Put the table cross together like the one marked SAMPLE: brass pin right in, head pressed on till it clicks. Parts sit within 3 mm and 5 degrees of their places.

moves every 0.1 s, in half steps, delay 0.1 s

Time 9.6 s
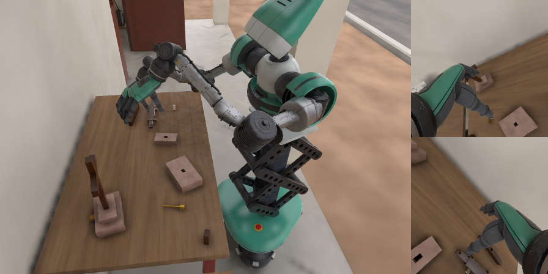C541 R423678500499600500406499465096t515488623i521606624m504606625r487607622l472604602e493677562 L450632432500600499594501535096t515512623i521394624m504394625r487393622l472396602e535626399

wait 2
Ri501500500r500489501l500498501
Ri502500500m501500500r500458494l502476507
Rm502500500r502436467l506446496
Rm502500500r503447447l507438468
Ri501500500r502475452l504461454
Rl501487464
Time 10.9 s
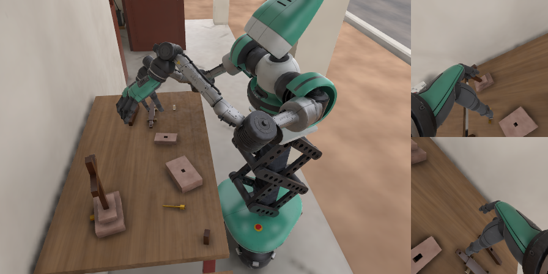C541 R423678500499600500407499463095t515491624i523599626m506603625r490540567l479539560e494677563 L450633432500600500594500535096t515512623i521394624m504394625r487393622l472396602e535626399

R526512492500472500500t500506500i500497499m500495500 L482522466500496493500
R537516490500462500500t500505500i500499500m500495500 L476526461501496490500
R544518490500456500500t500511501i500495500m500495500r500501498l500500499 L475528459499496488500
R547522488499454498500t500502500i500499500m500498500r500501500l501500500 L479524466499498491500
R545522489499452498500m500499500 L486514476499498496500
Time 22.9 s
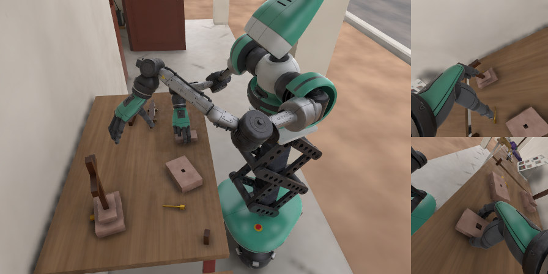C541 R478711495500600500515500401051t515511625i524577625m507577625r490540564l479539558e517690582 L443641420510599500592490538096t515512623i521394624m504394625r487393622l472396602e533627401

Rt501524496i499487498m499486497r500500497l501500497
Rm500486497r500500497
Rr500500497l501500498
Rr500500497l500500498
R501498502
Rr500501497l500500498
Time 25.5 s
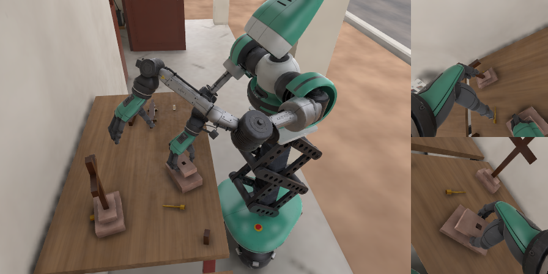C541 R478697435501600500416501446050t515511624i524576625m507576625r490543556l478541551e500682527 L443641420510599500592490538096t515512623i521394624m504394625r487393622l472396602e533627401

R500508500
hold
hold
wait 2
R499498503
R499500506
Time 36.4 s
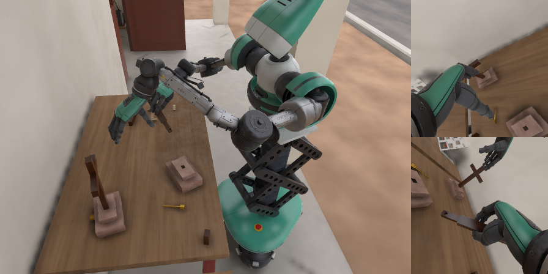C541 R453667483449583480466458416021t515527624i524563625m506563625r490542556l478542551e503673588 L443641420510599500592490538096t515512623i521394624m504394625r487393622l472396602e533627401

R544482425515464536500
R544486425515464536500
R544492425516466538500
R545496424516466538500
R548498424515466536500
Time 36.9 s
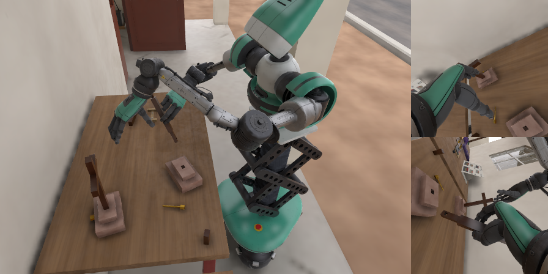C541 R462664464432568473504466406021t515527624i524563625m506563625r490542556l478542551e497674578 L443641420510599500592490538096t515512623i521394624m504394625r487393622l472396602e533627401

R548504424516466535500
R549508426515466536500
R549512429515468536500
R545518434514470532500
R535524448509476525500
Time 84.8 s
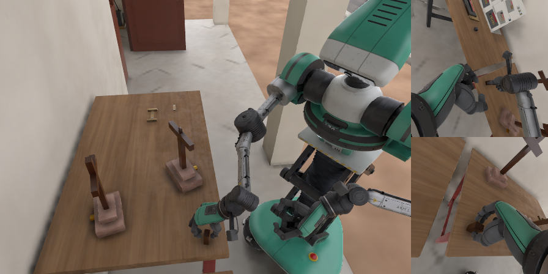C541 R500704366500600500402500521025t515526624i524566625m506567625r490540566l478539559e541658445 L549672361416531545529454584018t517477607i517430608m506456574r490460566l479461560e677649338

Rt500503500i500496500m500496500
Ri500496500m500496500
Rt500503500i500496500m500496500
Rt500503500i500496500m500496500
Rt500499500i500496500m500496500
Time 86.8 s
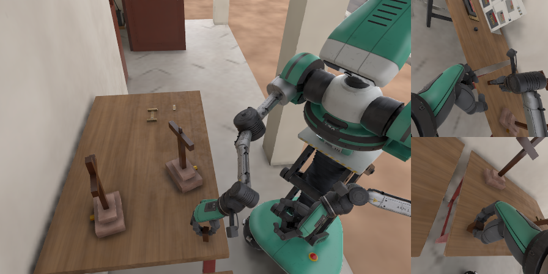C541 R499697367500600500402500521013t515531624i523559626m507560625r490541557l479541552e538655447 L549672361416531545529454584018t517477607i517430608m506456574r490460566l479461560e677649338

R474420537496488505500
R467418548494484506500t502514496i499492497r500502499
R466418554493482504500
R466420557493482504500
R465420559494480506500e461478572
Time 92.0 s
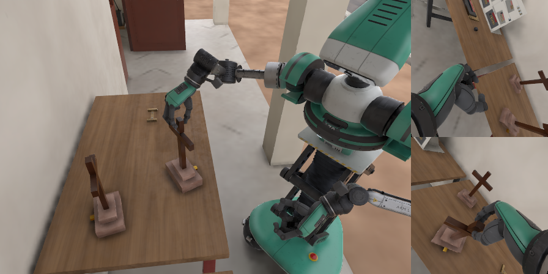C541 R478645436495600497413494451026t515525625i524566625m506566625r490542557l478541552e523642519 L549672361416531545529454584018t517477607i517430608m506456574r490460566l479461560e677649338

R501494502r500499503
R500482500r500500502l500500502
R500470500r500500502
R500466500
R504468502r500500502l500500501
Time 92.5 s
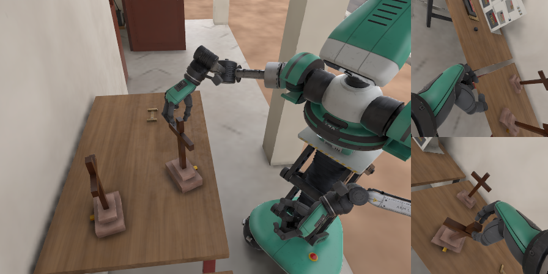C541 R478640436495600497413494451028t515525625i524568626m507568625r490541564l478540558e522641517 L549672361416531545529454584018t517477607i517430608m506456574r490460566l479461560e677649338

R514474507502498496500
R521484513504496492500l500500501
R521494513504496492500
R516500509
R508504504502498499500r500499501l501499501
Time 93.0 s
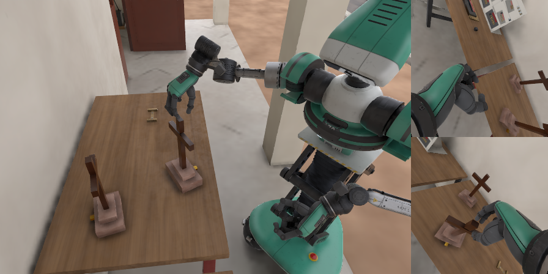C541 R482636439500600499414499449028t515525625i524568626m507568625r490541566l478540559e522640517 L549672361416531545529454584018t517477607i517430608m506456574r490460566l479461560e677649338

R503508501
R500514500
R500518500
R500518500
R500526500i500501500
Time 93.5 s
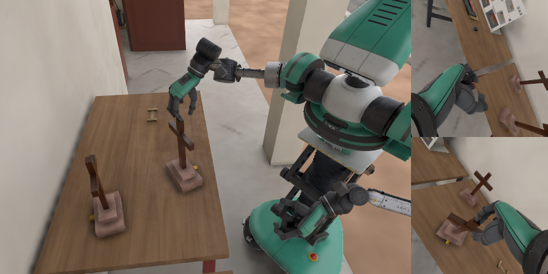C541 R483638439499600499414499448027t515525625i524567625m506568625r490540567l479539560e522640518 L549672361416531545529454584018t517477607i517430608m506456574r490460566l479461560e677649338

R500532500m500501501e506502516
R498536501i500503501
R498532501m500503502
R498532501i500504502
R497526499i500505502m500504502
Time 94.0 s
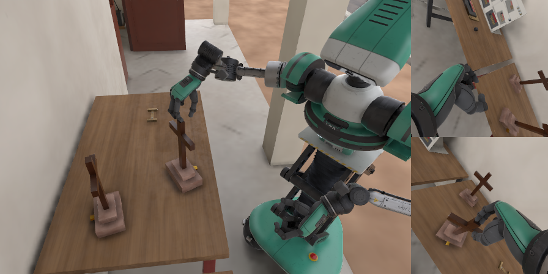C541 R483640439497600498414496449026t515525625i523566624m506566624r490540567l479539560e524640521 L550672361416530545529455584018t517477607i517430608m506456574r490460566l479461560e677649338

R496514498m500504502
R496494501i501505502m500504502
R498472501502500499500t500496500i501509501m500508502
R502444499495500511500t500491500i500513500m500512500
R506430501492500520500t500485500i500513499m500513499
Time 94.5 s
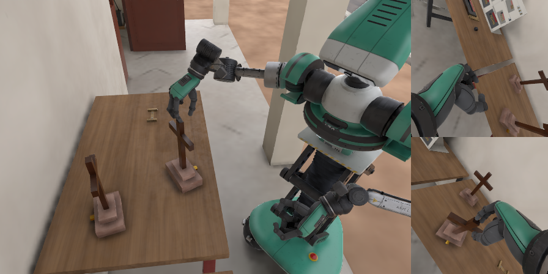C541 R482636439498600498414497449035t515523625i524573626m506573627r490540567l479539560e522639518 L548672361416531545529454584018t517477607i517430608m506456574r490460566l479461560e677649338

R507434503488500522500t500483500i500514499m500514499
R504452502489500519500t500485500i500511499m500512499
R501476502493500512500t500490500
hold
hold
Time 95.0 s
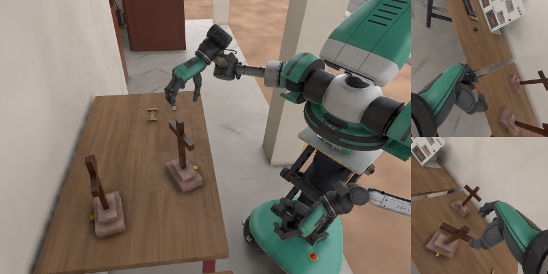C541 R483624439482598491416480449073t515503625i524591625m506591625r490540567l479539560e523637520 L549672361416531545529455584018t517477607i517430608m506456574r490460566l479461560e677649338

hold
hold
hold
hold
hold
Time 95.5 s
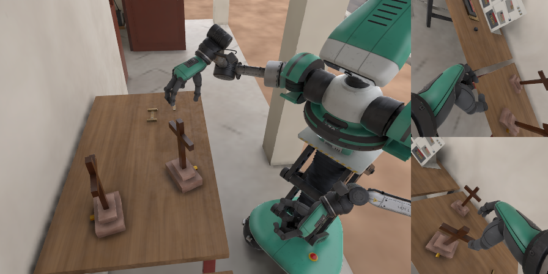C541 R483624439482598490416480449075t515502625i524591625m506592625r490540567l479539560e523637520 L549672361416531545529454584018t517477607i517430608m506456574r490460566l479461560e677649338

R500500500
hold
hold
hold
hold
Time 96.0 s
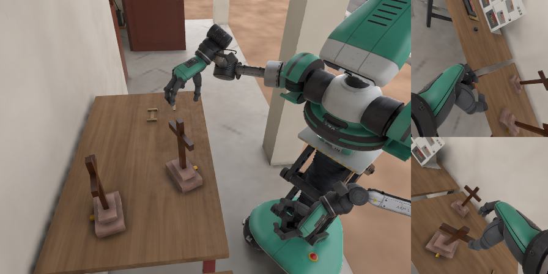C541 R483624439482598490416480449075t515502625i524591625m506592625r490540567l479539560e523637520 L549672361416531545529454584018t517477607i517430608m506456574r490460566l479461560e677649338

done
